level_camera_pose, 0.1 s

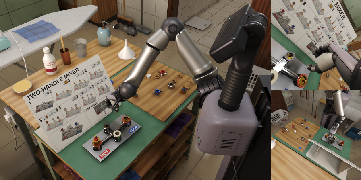R -112 874 840, -1 100 -1, -69 0 72, 35, tips 13 16 104, 20 63 105, 5 63 105, -8 34 56. Base. Camera 1000, -1 67 74, 100 1 0
R472718460499600499431500572035t500500500i500500500m500500500r500500500 B500500500

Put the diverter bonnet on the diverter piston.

R479720474499600499417500556035m500500501
